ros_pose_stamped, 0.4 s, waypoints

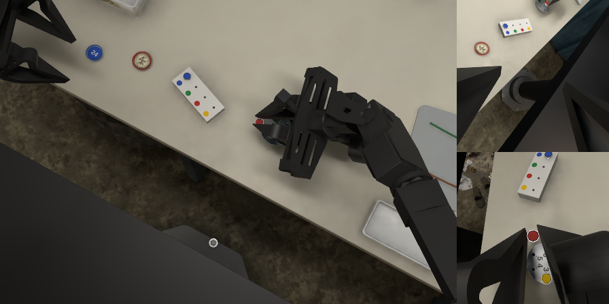R 390 -20 53, -12 64 -76, 98 20 1, 12. L 310 239 179, 5 -65 -76, -81 -47 35, 66. Camera 183 -75 852, 17 10 -98, 48 -88 0
right_pose: {position: {x: 0.3899, y: -0.0200, z: 0.0530}, orientation: {x: -0.589, y: -0.729, z: -0.225, w: 0.267}}
right_gripper: {position: 0.0119}
left_pose: {position: {x: 0.3102, y: 0.2391, z: 0.1788}, orientation: {x: 0.839, y: -0.420, z: 0.179, w: 0.297}}
left_gripper: {position: 0.0660}

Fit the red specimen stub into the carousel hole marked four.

right_pose: {position: {x: 0.3876, y: -0.0257, z: 0.0544}, orientation: {x: -0.586, y: -0.731, z: -0.224, w: 0.267}}
right_gripper: {position: 0.0099}
left_pose: {position: {x: 0.3103, y: 0.2391, z: 0.1789}, orientation: {x: 0.839, y: -0.420, z: 0.179, w: 0.297}}
